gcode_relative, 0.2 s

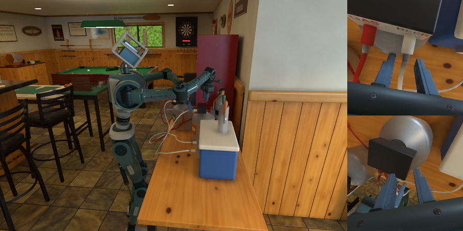R 580 -46 1168, -2 29 -96, 22 -93 -29, 29. L 491 13 1064, 39 -11 -91, -28 -96 -1, 33. Base. Camera 146 -1487 1605, 13 93 -36, 99 -14 -1

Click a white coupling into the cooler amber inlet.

T1 G91 G1 X-35.2 Y-27.0 Z-9.5 A-4.1 B4.4 C-11.2 S29.0
